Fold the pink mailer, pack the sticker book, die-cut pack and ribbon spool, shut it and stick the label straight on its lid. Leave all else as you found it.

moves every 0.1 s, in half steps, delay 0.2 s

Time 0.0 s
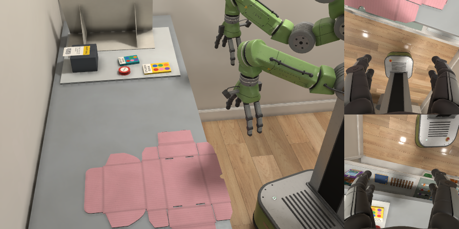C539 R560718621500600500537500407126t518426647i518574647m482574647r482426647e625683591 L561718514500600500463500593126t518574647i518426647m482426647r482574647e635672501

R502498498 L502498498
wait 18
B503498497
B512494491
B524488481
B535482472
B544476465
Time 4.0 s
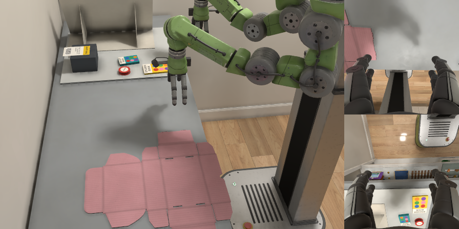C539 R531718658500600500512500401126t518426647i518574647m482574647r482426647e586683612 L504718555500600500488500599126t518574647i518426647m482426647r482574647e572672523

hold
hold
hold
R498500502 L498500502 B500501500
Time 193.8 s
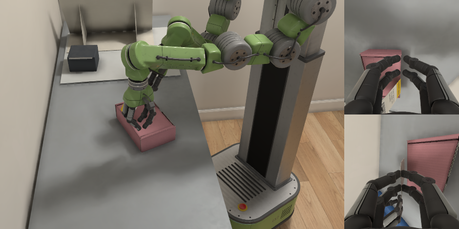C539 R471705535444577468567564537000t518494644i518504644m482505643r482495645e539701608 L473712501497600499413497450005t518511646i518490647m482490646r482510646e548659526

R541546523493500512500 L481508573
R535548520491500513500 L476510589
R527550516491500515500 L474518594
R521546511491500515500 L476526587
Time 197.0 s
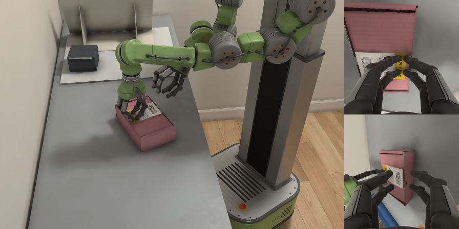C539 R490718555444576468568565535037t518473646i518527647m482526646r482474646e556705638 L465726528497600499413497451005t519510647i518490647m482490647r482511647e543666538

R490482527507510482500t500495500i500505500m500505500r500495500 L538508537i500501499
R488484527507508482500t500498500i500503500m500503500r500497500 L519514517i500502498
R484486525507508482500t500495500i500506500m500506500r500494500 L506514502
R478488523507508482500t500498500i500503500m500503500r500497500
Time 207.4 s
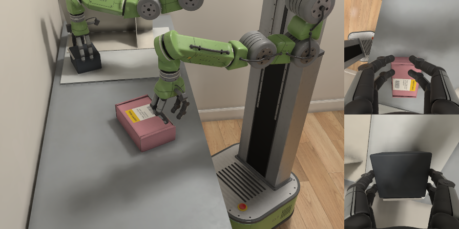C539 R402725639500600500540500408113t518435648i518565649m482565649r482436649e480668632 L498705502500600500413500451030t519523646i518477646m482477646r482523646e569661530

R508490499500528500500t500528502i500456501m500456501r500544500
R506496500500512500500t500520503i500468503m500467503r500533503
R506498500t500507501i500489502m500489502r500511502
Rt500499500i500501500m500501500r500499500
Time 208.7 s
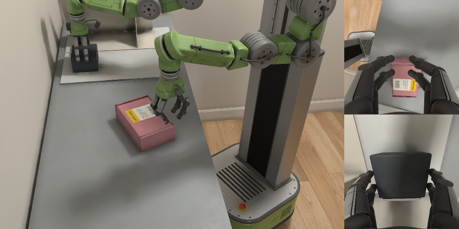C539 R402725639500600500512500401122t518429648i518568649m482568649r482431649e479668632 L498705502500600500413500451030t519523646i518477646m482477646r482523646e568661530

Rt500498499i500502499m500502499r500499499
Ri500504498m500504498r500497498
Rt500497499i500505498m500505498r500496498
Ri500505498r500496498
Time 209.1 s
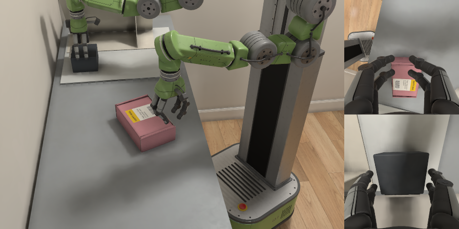C539 R402722639500600500512500401122t518429648i518567649m482568649r482431649e479667632 L498705502500600500413500451030t519523646i518477646m482477646r482523646e568661530

R504496498m500503499r500497499
R504484498
R504460498
R520440495
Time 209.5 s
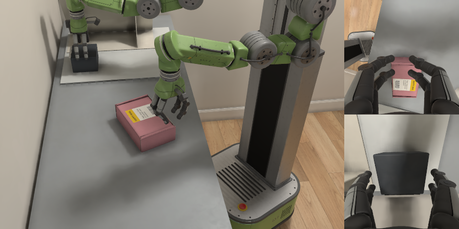C539 R402722639500600500512500401126t518426647i518573647m482573647r482427647e479667632 L498705502500600500413500451030t519523646i518477646m482477646r482523646e568661530

R551432489
R575440485
R587456482
R583470482
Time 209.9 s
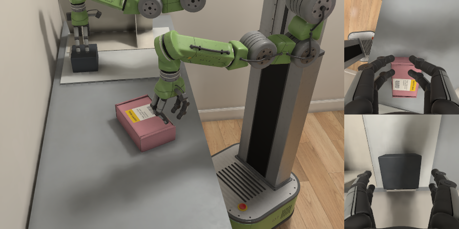C539 R406712638500600500512500401126t518426647i518573647m482574647r482426647e482667632 L498705502500600500413500451030t519523646i518477646m482477646r482523646e568661530

R567482486
R543488491
R520496497
hold
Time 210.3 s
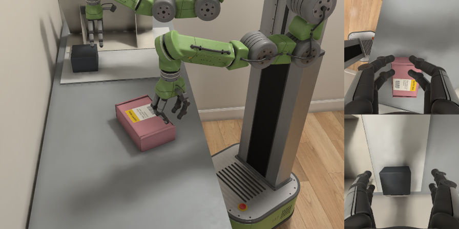C539 R422704634499600500512500401126t518426647i518573647m482574647r482426647e495670630 L498705502500600500413500451030t519523646i518477646m482477646r482523646e568661530

hold
hold
hold
hold
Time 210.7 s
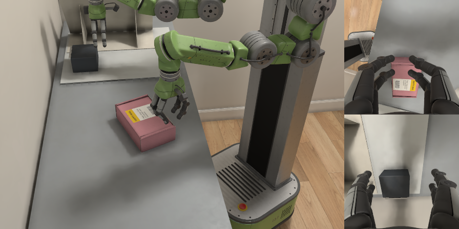C539 R424704634500600500512500401126t518426647i518573647m482574647r482426647e496669630 L498705502500600500413500451030t519523646i518477646m482477646r482523646e568661530

hold
hold
hold
hold
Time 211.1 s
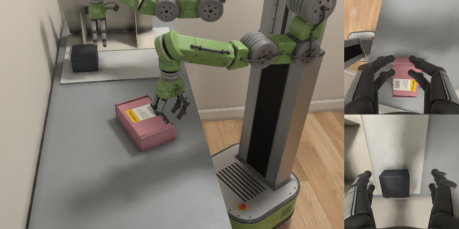C539 R424704634500600500512500401126t518426647i518573647m482574647r482426647e496669630 L498705502500600500413500451030t519523646i518477646m482477646r482523646e568661530

hold
hold
hold
hold
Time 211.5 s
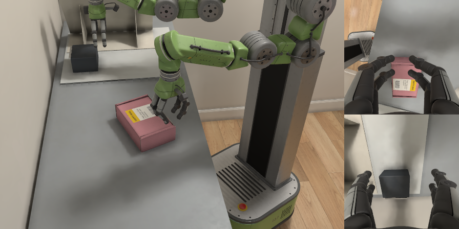C539 R424704634500600500512500401126t518426647i518573647m482574647r482426647e496669630 L498705502500600500413500451030t519523646i518477646m482477646r482523646e568661530

hold
hold
hold
hold
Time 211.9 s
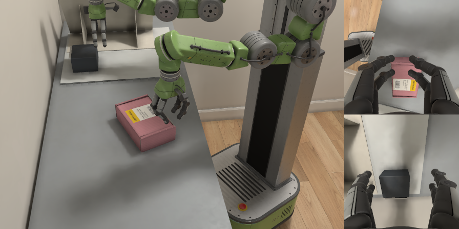C539 R424704634500600500512500401126t518426647i518573647m482574647r482426647e496669630 L498705502500600500413500451030t519523646i518477646m482477646r482523646e568661530

done
